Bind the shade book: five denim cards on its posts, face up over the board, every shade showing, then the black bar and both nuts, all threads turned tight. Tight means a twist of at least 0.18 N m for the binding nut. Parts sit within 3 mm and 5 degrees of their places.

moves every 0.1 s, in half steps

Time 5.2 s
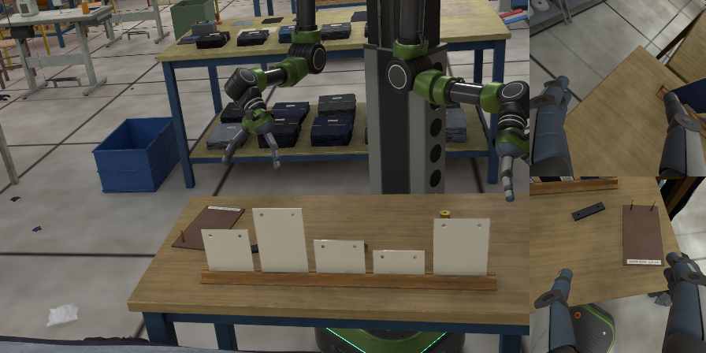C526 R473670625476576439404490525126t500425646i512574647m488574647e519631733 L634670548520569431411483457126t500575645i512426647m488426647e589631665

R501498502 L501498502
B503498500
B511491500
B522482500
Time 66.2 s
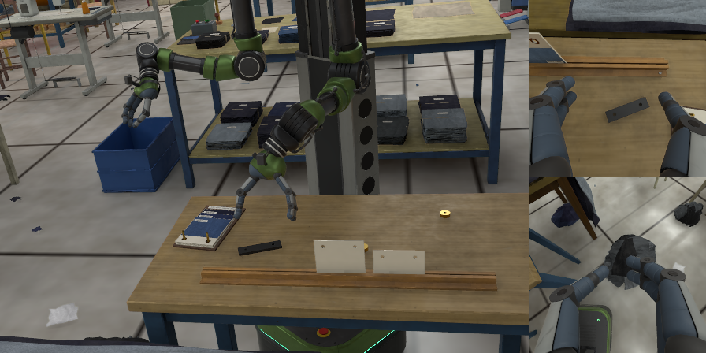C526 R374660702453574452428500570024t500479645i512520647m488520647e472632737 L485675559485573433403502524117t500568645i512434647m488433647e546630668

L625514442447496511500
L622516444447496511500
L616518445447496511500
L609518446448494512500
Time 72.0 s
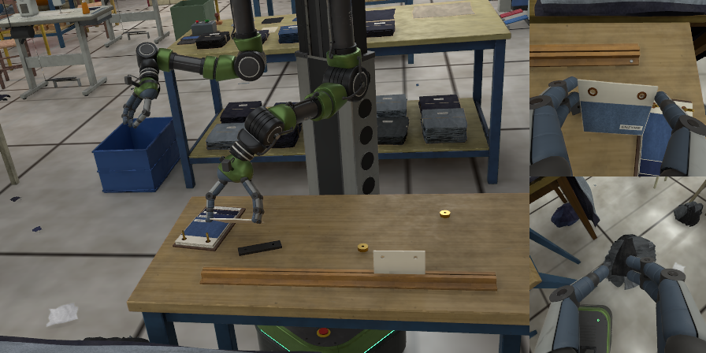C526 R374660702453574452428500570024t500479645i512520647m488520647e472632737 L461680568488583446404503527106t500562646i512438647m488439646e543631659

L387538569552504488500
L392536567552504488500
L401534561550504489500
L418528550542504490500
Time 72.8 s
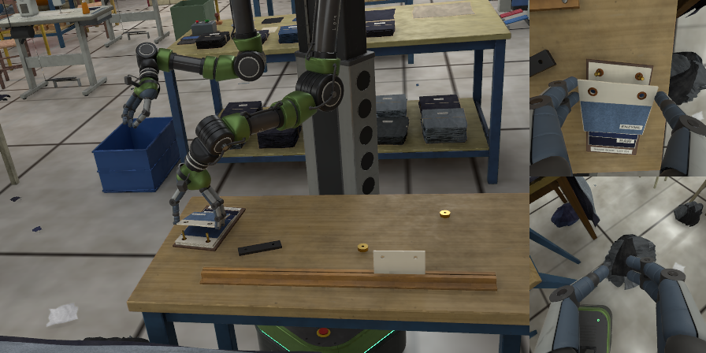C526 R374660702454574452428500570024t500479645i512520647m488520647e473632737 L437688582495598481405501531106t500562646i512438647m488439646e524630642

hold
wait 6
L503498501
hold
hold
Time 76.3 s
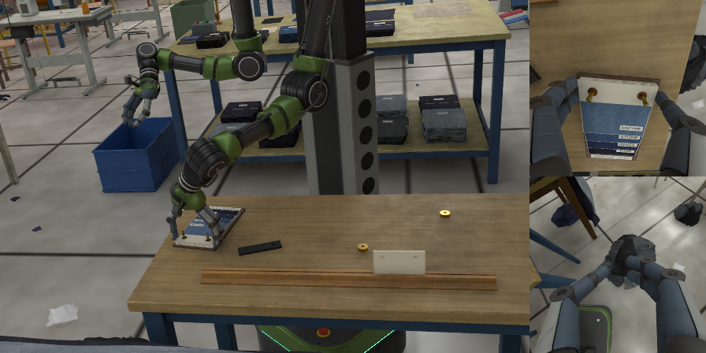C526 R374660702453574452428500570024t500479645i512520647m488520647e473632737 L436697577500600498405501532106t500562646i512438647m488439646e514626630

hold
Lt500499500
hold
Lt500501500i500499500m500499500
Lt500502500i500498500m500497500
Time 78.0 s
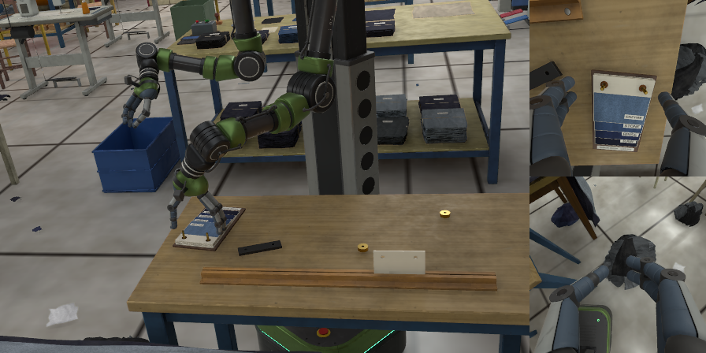C526 R374660702454574452428500570024t500479645i512520647m488520647e473632737 L439686575498599488405502532117t500567645i512434646m488434646e519628634

L595400475456496511500
L615414467454496511500
L629430463456496511500
L638448458458496510500
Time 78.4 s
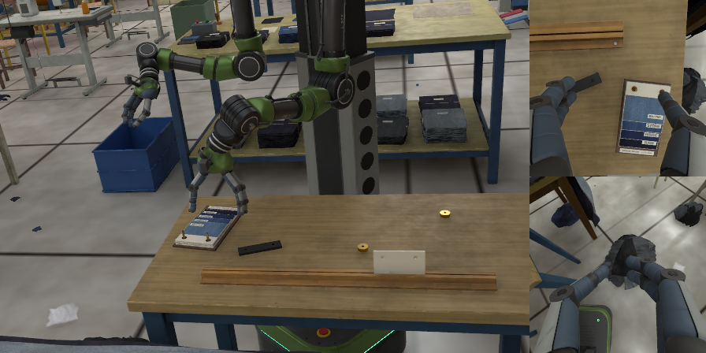C526 R374660702453574452428500570024t500479645i512520647m488520647e473632737 L453674571493595468404502530117t500567645i512434646m488434646e532631646

L641462457458496510500
L645476455460496509500
L645484455462496508500
L648494456462496508500
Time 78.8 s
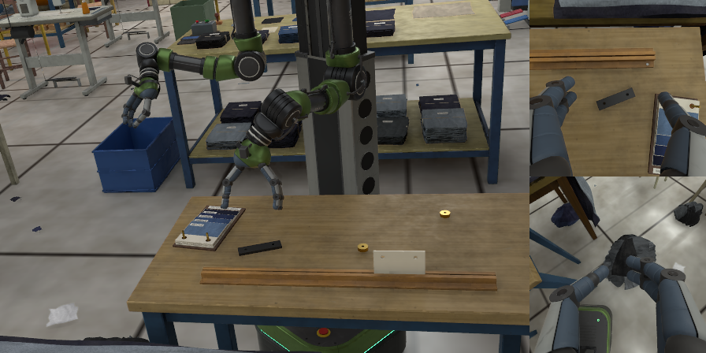C526 R374660702453574452428500570024t500479645i512520647m488520647e473632737 L478669562488584447404503527117t500567645i512434646m488434646e543631660

L647500454463496507500
L647508454464496509500
L644510453464496509500
L644516453464496509500
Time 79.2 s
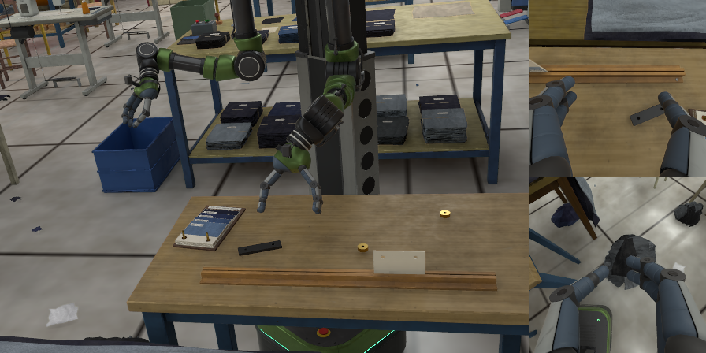C526 R374660702454574452428500570024t500479645i512520647m488520647e472632737 L501669554485571432403503525117t500567645i512434646m488434646e543630672

L644520453463496507500
L644526453463494507500
L643530451462494508500
L642534449460494509500
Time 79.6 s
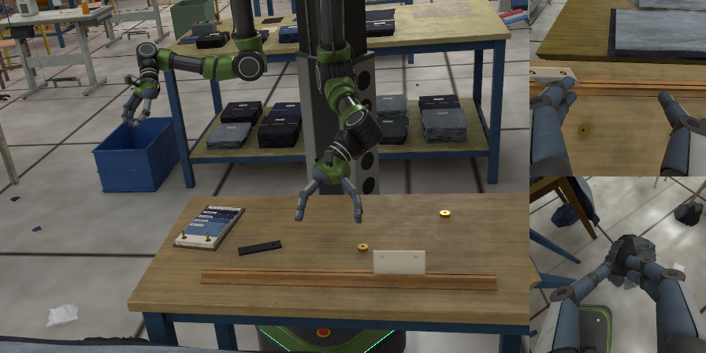C526 R374660702454574452428500570024t500479645i512520647m488520647e472632737 L520673547484558420402503522117t500567645i512434646m488434646e537630673

L640538449460496509500
L639542447458496510500
L634546447454496511500
L621548451453494512500
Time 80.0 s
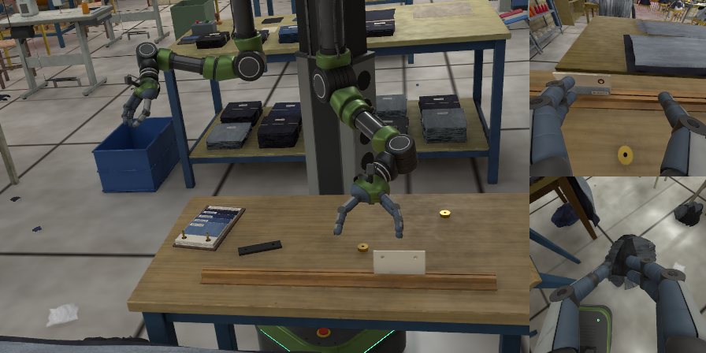C526 R374660702454574452428500570024t500479645i512520647m488520647e472632737 L544680538482535408402502520117t500567645i512434646m488434646e536631661

L603546456453494512500
L576540464460494509500
L552530474468494507500
L528518488479496504500
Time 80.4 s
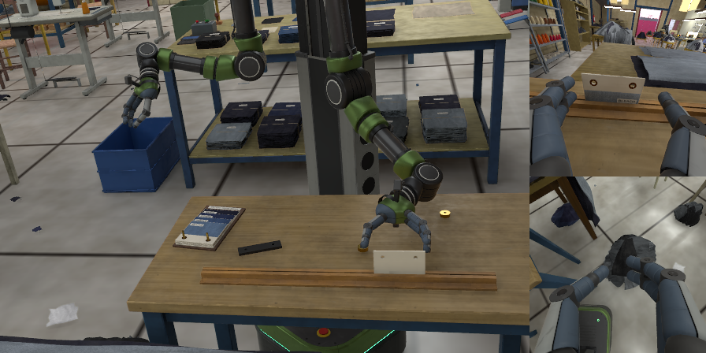C526 R374660702453574452428500570024t500479645i512520647m488520647e472632737 L556686531484513402401500516117t500567645i512434646m488434646e543631646

L513508496
hold
hold
hold
hold
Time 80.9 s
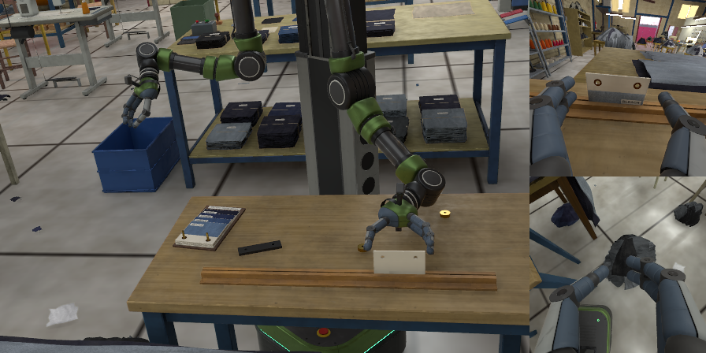C526 R374660702453574452428500570024t500479645i512520647m488520647e472632737 L557686531484511402401500516117t500567645i512434646m488434646e545631643

hold
hold
hold
L499498503
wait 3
L498500487
L496502475
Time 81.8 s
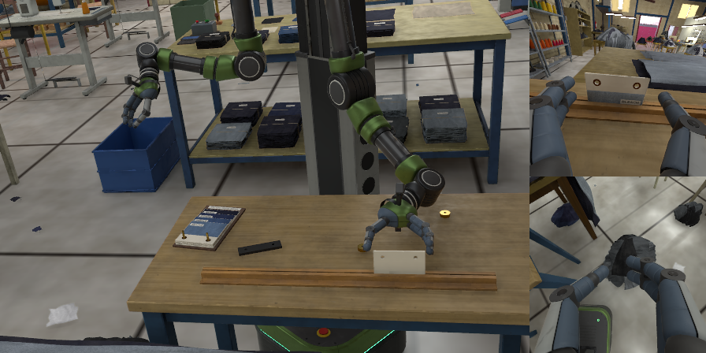C526 R374660702453574452428500570024t500479645i512520647m488520647e472632737 L556686530484511402401500516117t500567645i512434646m488434646e545631643

L496504464
L497504462
L497502466
L496502475
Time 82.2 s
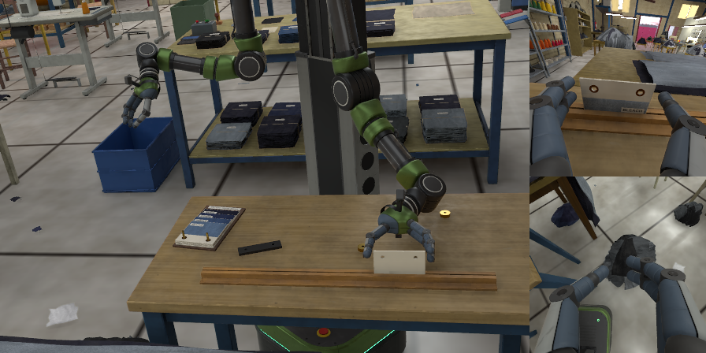C526 R374660702453574452428500570024t500479645i512520647m488520647e472632737 L555687524484510402401500516117t500567645i512434646m488434646e548630638

L499500485
hold
hold
L500498500
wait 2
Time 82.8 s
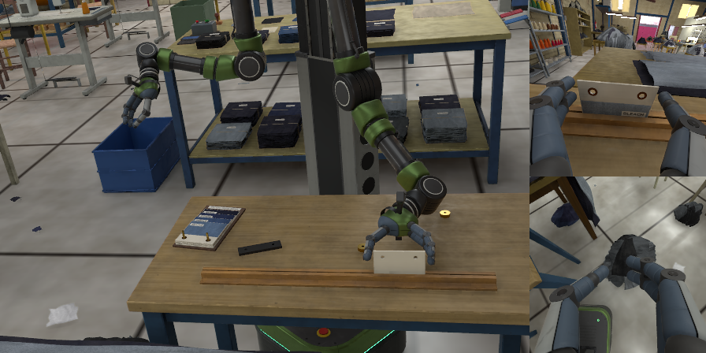C526 R374660702453574452428500570024t500479645i512520647m488520647e472632737 L555687523484511402401500516117t500567645i512434646m488434646e549630636

Lt500495500i500505500m500506500
hold
Lt500495500i500505500
Lt500495500i500505500m500505500
Lt500499500i500501500m500501500
